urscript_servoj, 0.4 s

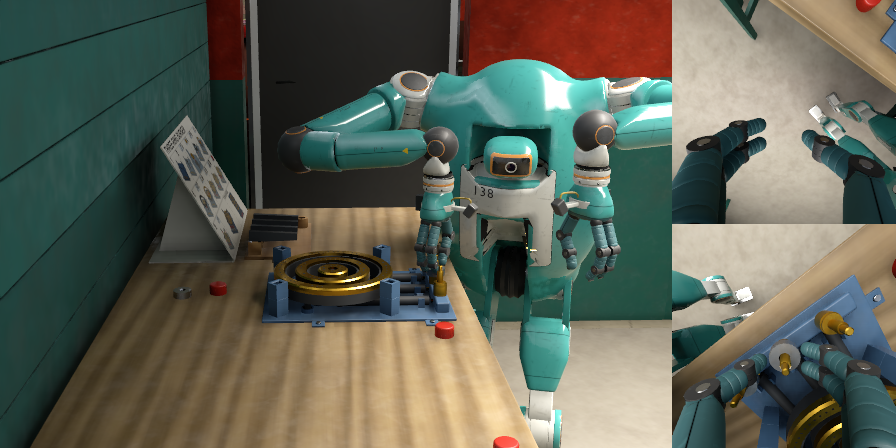R joints 71 49 -61 128 78 -97 104, 325 -106 71, 1 1 -100, 97 -23 1, 37, tips 0 -27 145, 12 26 146, -12 27 146. L joints 91 61 -75 102 -84 86 -72, 461 179 137, 0 0 -100, -67 -74 0, 38, tips 0 28 145, 12 -27 147, -12 -27 146. Torso joints 482. Base. Camera 1945 223 628, -91 -30 -28, -32 95 0
servoj([1.2344, 0.8544, -1.0692, 2.2321, 1.3663, -1.6888, 1.8108]) # right
rq_move(181) # right
set_thumb([0.000, -0.027, 0.145]) # right
set_index([0.012, 0.026, 0.146]) # right
set_middle([-0.012, 0.027, 0.146]) # right
servoj([1.5906, 1.0575, -1.3098, 1.7824, -1.4693, 1.5026, -1.2500]) # left
rq_move(178) # left
set_thumb([0.000, 0.028, 0.145]) # left
set_index([0.012, -0.027, 0.147]) # left
set_middle([-0.012, -0.027, 0.146]) # left
set_torso([0.482])
set_base([0.000, 0.000, 0.0000])

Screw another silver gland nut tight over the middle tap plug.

servoj([1.2857, 0.8827, -1.1330, 2.2302, 1.3921, -1.6287, 0.9291]) # right
rq_move(178) # right
set_thumb([0.000, -0.028, 0.145]) # right
set_index([0.012, 0.028, 0.146]) # right
servoj([1.5887, 1.0556, -1.3108, 1.7805, -1.4696, 1.5019, -1.2509]) # left
set_index([0.012, -0.027, 0.146]) # left
set_base([0.000, 0.000, -0.0001])
